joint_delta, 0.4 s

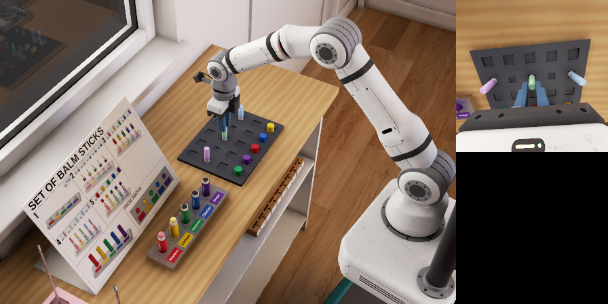R joints -5 40 89 -1 52 -4, 655 55 865, -1 -1 -100, 16 -99 1, 15. Torso joints 437. Camera -202 1101 2148, 44 -54 -72, -78 -63 0

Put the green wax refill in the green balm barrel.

R499491498500510501495
